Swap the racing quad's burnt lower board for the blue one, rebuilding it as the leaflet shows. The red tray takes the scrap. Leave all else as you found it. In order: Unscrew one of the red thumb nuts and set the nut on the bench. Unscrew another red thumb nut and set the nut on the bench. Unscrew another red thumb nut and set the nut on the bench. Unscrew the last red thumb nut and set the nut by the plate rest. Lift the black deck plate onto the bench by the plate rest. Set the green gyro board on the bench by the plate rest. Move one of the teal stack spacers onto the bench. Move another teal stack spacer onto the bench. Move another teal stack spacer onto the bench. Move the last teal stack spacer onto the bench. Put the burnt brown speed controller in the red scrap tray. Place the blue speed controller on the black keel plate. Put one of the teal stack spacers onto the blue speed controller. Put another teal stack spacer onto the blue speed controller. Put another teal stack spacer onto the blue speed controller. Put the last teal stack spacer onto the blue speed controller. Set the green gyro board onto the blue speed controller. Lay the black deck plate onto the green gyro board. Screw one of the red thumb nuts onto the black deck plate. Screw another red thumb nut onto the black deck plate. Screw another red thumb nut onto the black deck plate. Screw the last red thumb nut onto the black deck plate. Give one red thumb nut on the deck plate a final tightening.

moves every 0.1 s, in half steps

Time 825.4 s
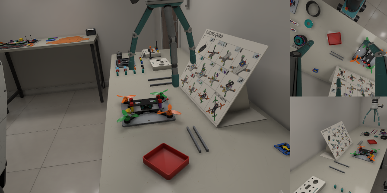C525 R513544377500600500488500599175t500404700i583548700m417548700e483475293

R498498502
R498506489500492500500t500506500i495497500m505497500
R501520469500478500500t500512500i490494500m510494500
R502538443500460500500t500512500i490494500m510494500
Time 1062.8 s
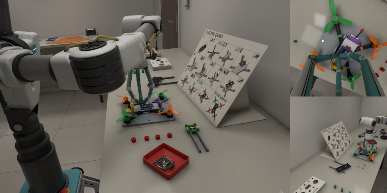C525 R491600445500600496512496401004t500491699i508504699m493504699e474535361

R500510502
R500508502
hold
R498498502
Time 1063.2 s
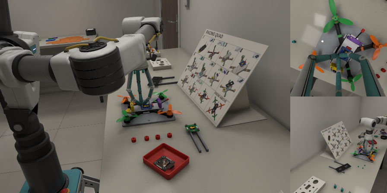C525 R491601445500600497512497401004t500491699i508504699m493504699e474536361

hold
hold
Rt500505498m506495497
hold
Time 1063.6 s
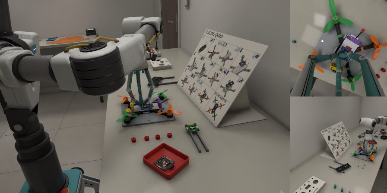C525 R491601445500600497512496401004t500491699i508504699m493504699e474536361

hold
Rt500503500i496498499m504498499
Rt500501500i499500500m501500500
Rt500499500i501500500m499501500
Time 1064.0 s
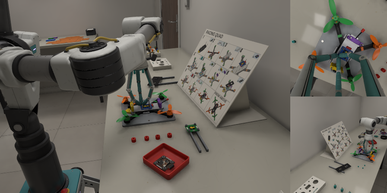C525 R491601445500600497512497401005t500491699i508504699m493504699e474536361

Rt500498500i502501500m499501500
Rt500498500i502501500m498501500
Rt500497500i503502500m498501500
Ri504502500m498501500
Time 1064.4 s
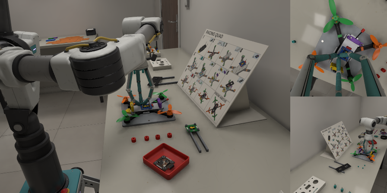C525 R491601445500600497512496401010t500488699i510505699m491505699e474536361

hold
hold
hold
hold
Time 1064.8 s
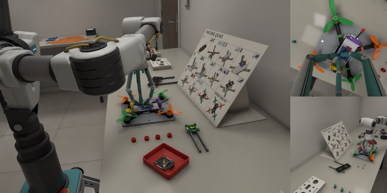C525 R491601445500600497512496401014t500487699i513506699m489506699e474536361

hold
hold
R498470502500508498500
R496442507500520498500
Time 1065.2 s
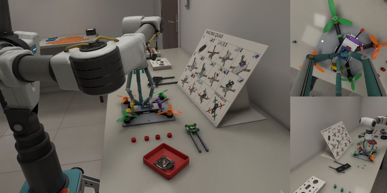C525 R491599445501600497510497401014t500487699i513507699m489506699e474535361

R487424532502540498500t500499500m498501500
R476430562502558500500
R467460593500570502500t500499500
R459486612500576502500t500499500i500501500
